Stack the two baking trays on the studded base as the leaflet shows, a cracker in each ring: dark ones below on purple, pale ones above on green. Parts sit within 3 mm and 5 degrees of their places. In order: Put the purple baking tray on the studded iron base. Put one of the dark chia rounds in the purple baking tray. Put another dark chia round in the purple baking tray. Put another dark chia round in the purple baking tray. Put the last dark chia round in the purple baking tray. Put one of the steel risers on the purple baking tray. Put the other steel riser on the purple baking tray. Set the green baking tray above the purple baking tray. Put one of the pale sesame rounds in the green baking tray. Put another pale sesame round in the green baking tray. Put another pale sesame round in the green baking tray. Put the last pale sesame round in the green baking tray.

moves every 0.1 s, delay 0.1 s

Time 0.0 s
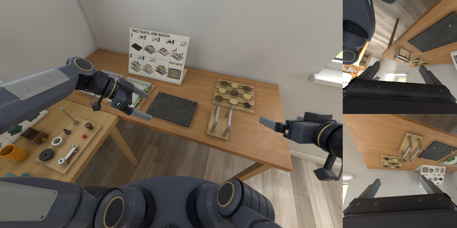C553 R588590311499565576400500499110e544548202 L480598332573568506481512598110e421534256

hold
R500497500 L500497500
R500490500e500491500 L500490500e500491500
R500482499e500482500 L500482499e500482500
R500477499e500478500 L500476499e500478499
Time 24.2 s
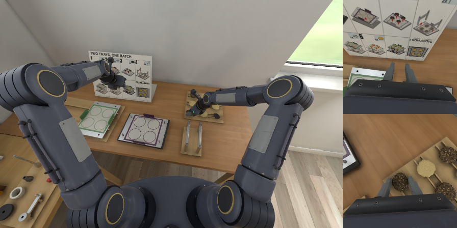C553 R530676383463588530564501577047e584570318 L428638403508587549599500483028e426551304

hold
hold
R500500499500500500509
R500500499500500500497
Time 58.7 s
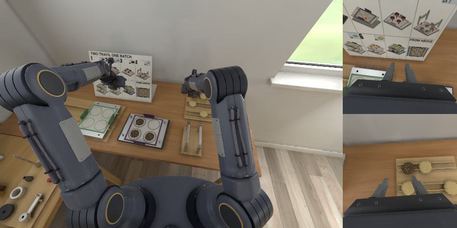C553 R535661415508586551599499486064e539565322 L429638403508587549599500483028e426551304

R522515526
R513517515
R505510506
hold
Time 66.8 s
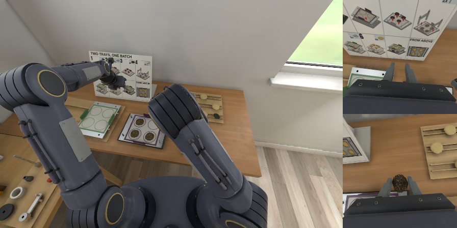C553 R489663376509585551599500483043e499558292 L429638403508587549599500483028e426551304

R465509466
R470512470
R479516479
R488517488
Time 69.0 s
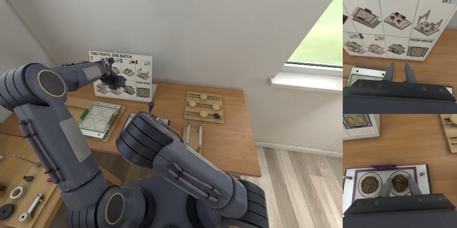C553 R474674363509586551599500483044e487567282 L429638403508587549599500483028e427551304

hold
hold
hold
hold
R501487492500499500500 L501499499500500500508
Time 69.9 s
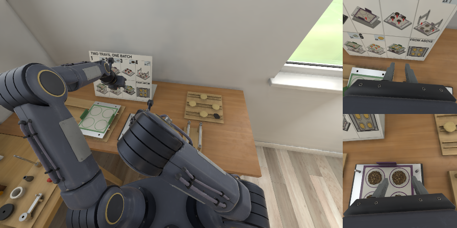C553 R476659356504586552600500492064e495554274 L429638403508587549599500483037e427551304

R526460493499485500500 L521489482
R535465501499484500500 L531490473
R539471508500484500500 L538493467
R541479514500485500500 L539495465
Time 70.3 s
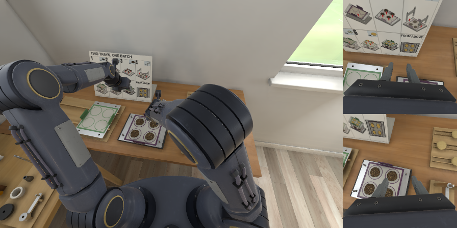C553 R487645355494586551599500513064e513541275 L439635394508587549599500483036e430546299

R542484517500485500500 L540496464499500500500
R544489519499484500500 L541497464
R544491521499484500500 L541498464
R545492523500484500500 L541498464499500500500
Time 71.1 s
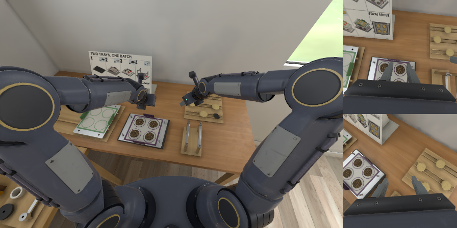C553 R526637375470586540580500560064e572542293 L476633361508587548599500483036e448533276

R543498521500485500500 L539501464
R543500521500486499500 L541502464499501501500
R540502520500488499500 L540503466
R531505516500493500500 L541505466499500500500
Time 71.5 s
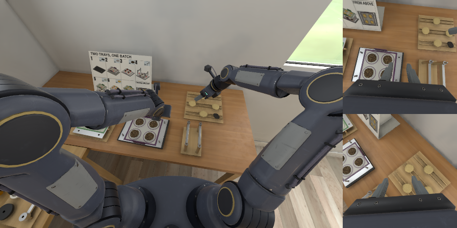C553 R542637383463587533568500574064e582548296 L491634348508588547599501483036e455531270

R520508510500497500500 L540507467
R510505505 L541510468
R503501501 L541514471
R500499499 L537521478499500500500
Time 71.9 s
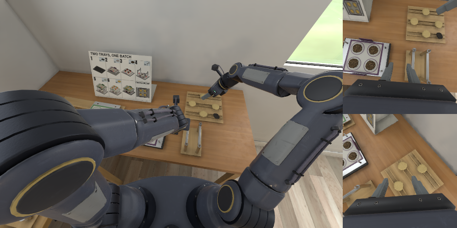C553 R550639388462587531564500577064e587553300 L511639333507588547599501483036e472533261

L533528485
L521528496
L510523504
L502512504
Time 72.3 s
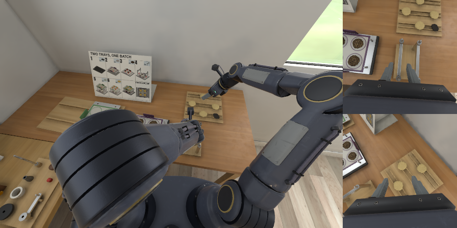C553 R550639388462587532564500577064e587553300 L521651331507588546599501484036e487539263

L499503501
hold
hold
hold
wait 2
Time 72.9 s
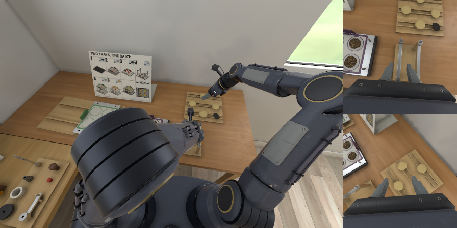C553 R550639387462587532564500577064e587553300 L521652331507588546599501483036e488539263

R498499499 L498499499
R497499499
hold
R499499499 L499499499
hold
L499500500
L499507503
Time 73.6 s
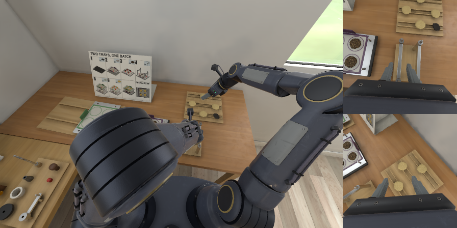C553 R550639388462587532564500577064e587553300 L521651331507588546599501483036e487539263

L500516507
L501521510
L501522510
L500519508
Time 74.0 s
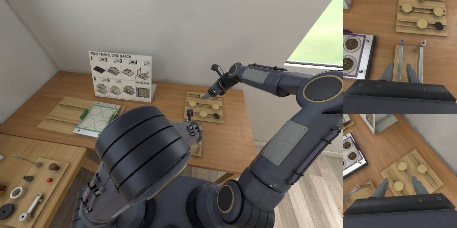C553 R550639388462587532564500577064e587553300 L522659335507588546599501483036e495545269

L500512506500501499500
L500506503
hold
hold
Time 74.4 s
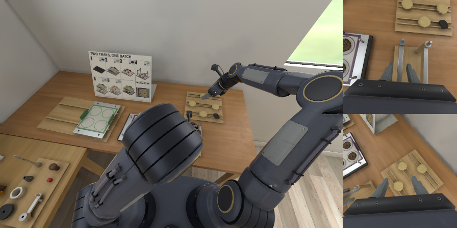C553 R550639387462587532564500577064e587553300 L522664337508589546598500482036e497547271

hold
L498499499500500500464
hold
L499500499
hold
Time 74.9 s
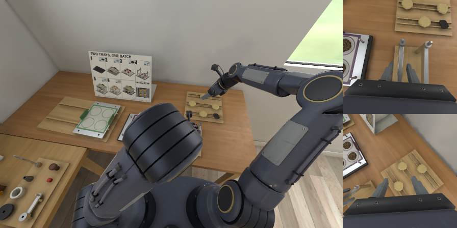C553 R550639387462587532564500577064e587553300 L522664337508589546598500482036e497547271

hold
L499499499
hold
hold
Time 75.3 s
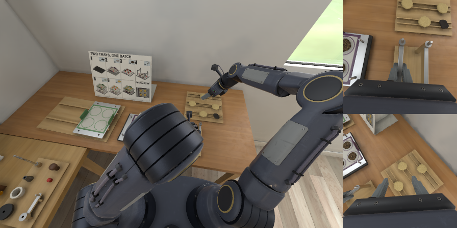C553 R550639387462587532564500577064e587553300 L522664337508589546598500482011e497547271

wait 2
L498485499
L495472500
L480471504
L463476508
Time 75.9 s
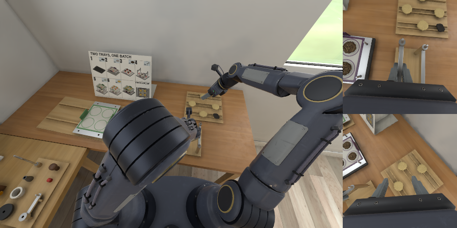C553 R550639388462587532564500577064e587553300 L518655338508589546598500482011e488541271

L454484511
L452490511
L450494511
L451495511500501500500
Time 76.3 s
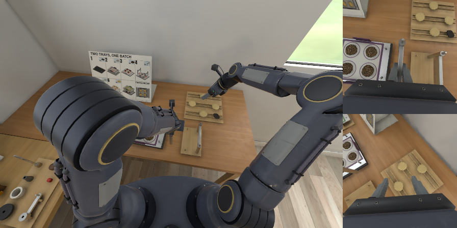C553 R550639387462587532564500577064e587553300 L498650343509589546598500482011e472535274

L450497512
L449498512
L450499511
L451498511501501500500
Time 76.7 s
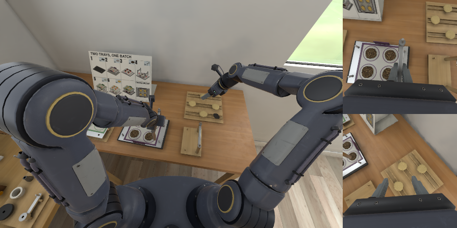C553 R550639387462587532564500577064e587553300 L477650349509589545598500481011e455534280

L451499511
L451500511
L450501511500500501500
L451502511
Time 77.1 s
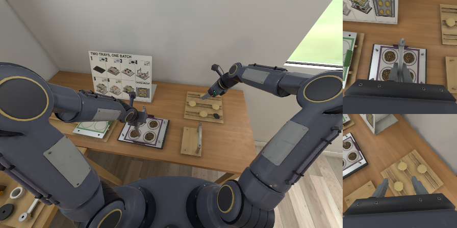C553 R550639387462587532564500577064e587553300 L455650354509589546598500480011e436536282

L453504510500500500500
L455505510
L466509507
L478511504
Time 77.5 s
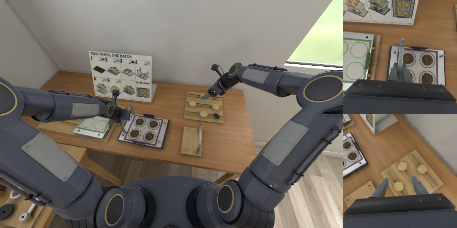C553 R550639387462587532564500577064e587553300 L438652359509589545598500480011e424539283

L489507502
hold
hold
hold
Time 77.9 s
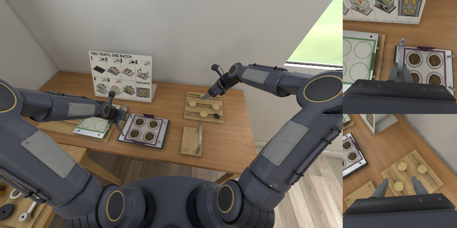C553 R550639387462587532564500577064e587553300 L434655360509589546598500480011e420542285

hold
hold
hold
L501499499
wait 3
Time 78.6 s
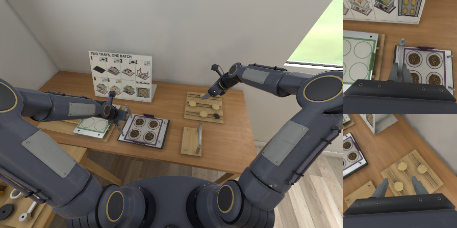C553 R550639387462587532564500577064e587553300 L434655360509589545598500480011e420542285

L500504498500501500500
L501509498
L501511499
L500508499
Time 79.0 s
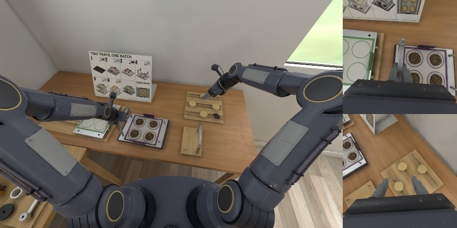C553 R550639387462587532564500577064e587553300 L435658360509589545598501479011e420543288

L500505498
hold
hold
L500505499
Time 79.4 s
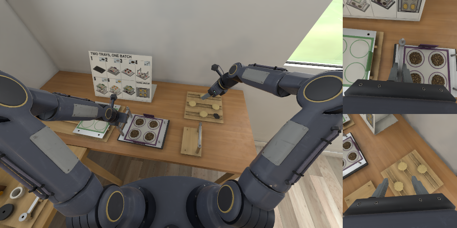C553 R550639387462587532564500577064e587553300 L435660360509589546598500479011e420543289

L500509499
L501506499
hold
L500499498
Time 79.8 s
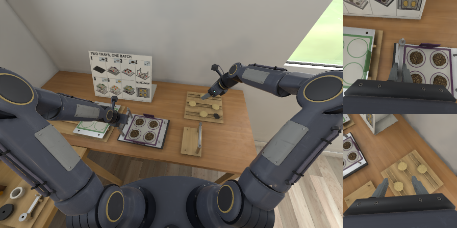C553 R550639387462587532564500577064e587553300 L435663360509589545598501479011e421544291

hold
L500500499500500500525
hold
hold
hold
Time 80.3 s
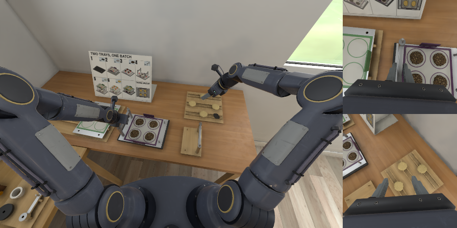C553 R550639387462587532564500577064e587553300 L434663360509589545598501479024e421544291

hold
hold
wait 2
L500486492
L502472484
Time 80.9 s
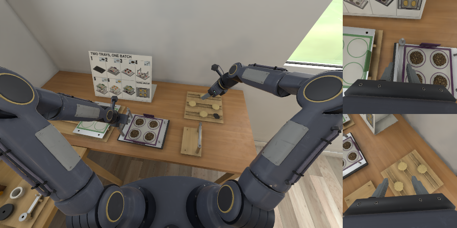C553 R550639387462587531564500577064e587553299 L435661358509589545598500479036e420543289

L515468478
L531472477
L541479479
L544487482500499500500e525489487
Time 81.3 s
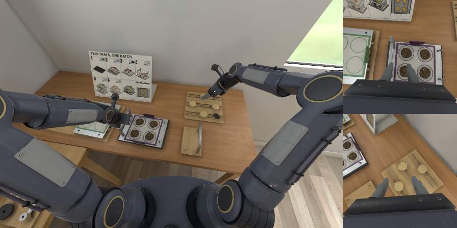C553 R550639387462587532564500577064e587553300 L446649350509588546598501479036e428536276

L547491483e528492492
L550493484
L552495484
L553497484500499500500
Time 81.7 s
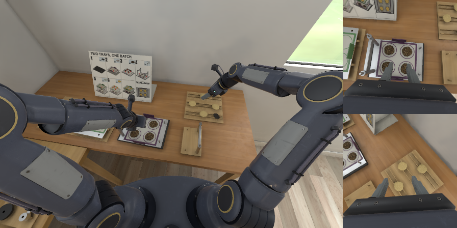C553 R550639387462587532564500577064e587553300 L467646343509588546598501480036e441532272

L554498484
L554499485
L552500486501500499500
L551500487501499499500
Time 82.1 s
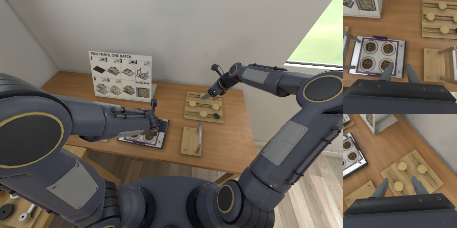C553 R550639387462587532564500577064e587553300 L490645337508588546598501481036e460532269

L552500487
L553501487
L552502487500500499500
L551502487
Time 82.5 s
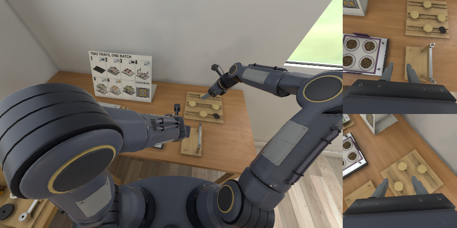C553 R550639388462587532564500577064e587553300 L513646331508588547598501483036e475534266

L551503488
L548506491500500500500
L538510495
L524512500
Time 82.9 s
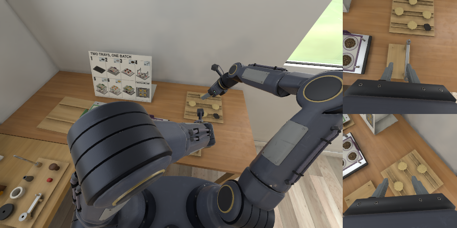C553 R550639388462587532564500577064e587553300 L534649328507588547599501483036e489540265

L511509502500500499500
L503503501
hold
hold
hold
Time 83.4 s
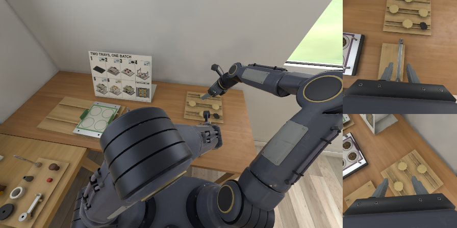C553 R550639388462587532564500577064e587553300 L537652328508588547599500483036e492542266

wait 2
L498499499
hold
L498499499
hold
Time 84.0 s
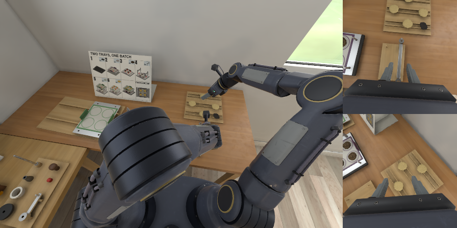C553 R550639388462587532564500577064e587553300 L537651328508588547599500483036e492542266

hold
L500508503
L500516508
L500521511
L501521510
